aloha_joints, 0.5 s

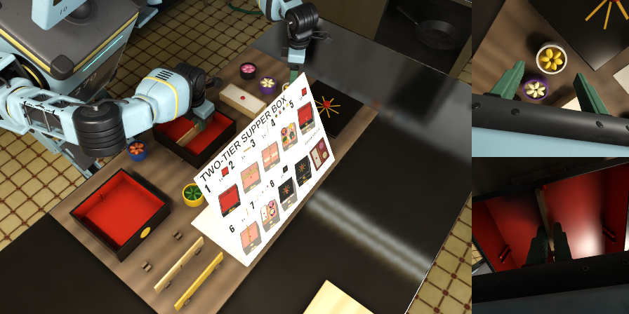R joints 133 6 -107 101 -82 67 12, 429 55 46, 2 9 -100, 98 -18 0, 11. L joints 131 44 -99 75 -83 89 -129, 610 335 108, 0 1 -100, 34 -94 -1, 74. Torso joints 348. Base. Camera 916 -600 1000, -28 51 -81, 88 48 0
[2.281, 0.771, -1.736, 1.314, -1.453, 1.559, -2.258, 0.67, 2.328, 0.104, -1.874, 1.756, -1.428, 1.170, 0.212, 0.10, 0.348, 0.000, 0.000, 0.000]

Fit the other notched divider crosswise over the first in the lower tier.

[2.281, 0.771, -1.736, 1.314, -1.453, 1.560, -2.258, 0.67, 2.339, 0.109, -1.861, 1.759, -1.417, 1.182, 0.210, 0.23, 0.348, 0.000, 0.000, 0.000]
